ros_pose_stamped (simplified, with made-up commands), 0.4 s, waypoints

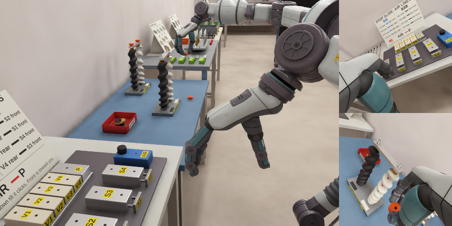R 573 -874 303, 0 -1 -100, 96 27 0, 21, tips 22 36 153, 34 75 154, 9 79 155. L 542 346 329, 0 0 -100, -100 0 0, 119, tips 22 14 152, 30 -130 154, 6 -130 154. Base. Camera 650 850 664, 2 -92 -40, -100 0 -4
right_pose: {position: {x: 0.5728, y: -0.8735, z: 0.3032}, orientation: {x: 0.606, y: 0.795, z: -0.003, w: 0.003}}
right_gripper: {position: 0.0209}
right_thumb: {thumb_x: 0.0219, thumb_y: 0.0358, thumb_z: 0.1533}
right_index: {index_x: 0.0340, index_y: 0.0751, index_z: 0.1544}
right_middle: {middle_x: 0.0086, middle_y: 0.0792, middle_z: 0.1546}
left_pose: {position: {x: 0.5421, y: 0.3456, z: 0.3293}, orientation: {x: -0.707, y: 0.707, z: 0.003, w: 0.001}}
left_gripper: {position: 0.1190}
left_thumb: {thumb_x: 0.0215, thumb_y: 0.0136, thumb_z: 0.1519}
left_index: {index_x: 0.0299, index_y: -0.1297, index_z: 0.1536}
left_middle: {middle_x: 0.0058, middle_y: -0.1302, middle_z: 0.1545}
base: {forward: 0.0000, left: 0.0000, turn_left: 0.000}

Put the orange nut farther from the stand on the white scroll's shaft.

right_pose: {position: {x: 0.6403, y: -0.8379, z: 0.3687}, orientation: {x: 0.542, y: 0.840, z: -0.002, w: -0.003}}
right_gripper: {position: 0.0061}
right_thumb: {thumb_x: 0.0233, thumb_y: 0.0490, thumb_z: 0.1503}
right_index: {index_x: 0.0327, index_y: 0.0692, index_z: 0.1526}
right_middle: {middle_x: 0.0087, middle_y: 0.0723, middle_z: 0.1521}
left_pose: {position: {x: 0.5426, y: 0.3455, z: 0.3291}, orientation: {x: -0.707, y: 0.707, z: 0.002, w: 0.000}}
base: {forward: 0.0002, left: 0.0000, turn_left: 0.000}
